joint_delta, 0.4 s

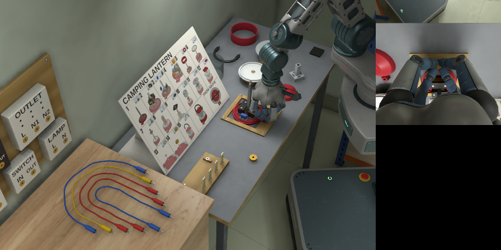R joints 62 -88 23 126 0 31 14, 418 -9 26, 0 0 -100, 98 21 0, 9, tips 0 -13 156, 14 0 156, 0 15 157, -14 0 156. Torso joints 575. Base. Camera 673 1286 1370, 1 -68 -73, -100 2 -3

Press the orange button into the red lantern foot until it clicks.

R496504520499500482500491t500519488i471500480m500471480r529500480 B500500500
